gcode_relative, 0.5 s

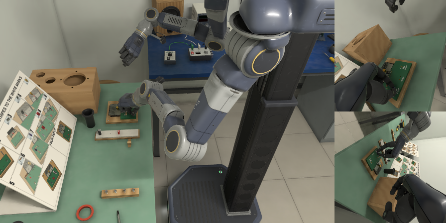R 440 -329 147, 68 -5 -73, 7 100 0, 9, tips 18 30 107, 18 64 108, 7 43 74, -10 40 66, -22 39 60. L 406 -117 33, 3 -9 -100, -81 59 -8, 0, tips 15 -39 124, 16 -55 126, 7 -45 63, -10 -43 56, -22 -42 51. Base. Camera 309 741 855, -5 -72 -69, -100 6 1

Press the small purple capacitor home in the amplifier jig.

T2 G91 G1 X0.0 Y0.0 Z0.0 A0.0 B0.0 C0.0 S3.6
T2 M100 (thumb) -1.0 9.5 0.8
T2 M100 (index) -1.2 -9.1 0.5
T2 M100 (little) -0.3 -0.1 1.3
